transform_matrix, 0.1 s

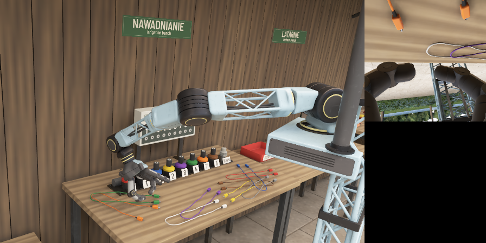R 653 289 106, -56 -13 -82, -1 -99 16, 26, tips 0 -26 158, 30 123 159, 0 23 160, -30 123 159. Camera -219 1374 868, 53 -80 -28, -82 -57 8
matrix: 0.829 -0.011 -0.559 0.653 -0.100 -0.987 -0.129 0.289 -0.550 0.163 -0.819 0.106; gripper: 0.026; thumb: 0.000 -0.026 0.158; index: 0.030 0.123 0.159; middle: 0.000 0.023 0.160; ring: -0.030 0.123 0.159

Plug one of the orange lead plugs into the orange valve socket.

matrix: 0.856 0.078 -0.511 0.666 0.016 -0.992 -0.125 0.320 -0.516 0.099 -0.851 0.076; gripper: 0.025; thumb: 0.000 -0.026 0.157; index: 0.030 0.125 0.156; ring: -0.030 0.125 0.156
